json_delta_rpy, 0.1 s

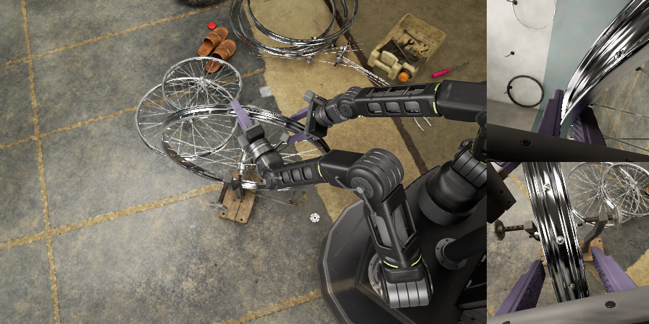R 546 -26 652, 52 20 -83, 45 -89 6, 65. L 711 48 717, 91 -41 0, 0 1 -100, 15. Camera 240 501 1783, 29 -28 -92, -78 -63 -6

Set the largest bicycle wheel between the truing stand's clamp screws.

{"right": {"rotation": {"roll": 0.0, "pitch": 0.1, "yaw": 0.0}, "grip": 0.23}, "left": {"grip": 0.00}}
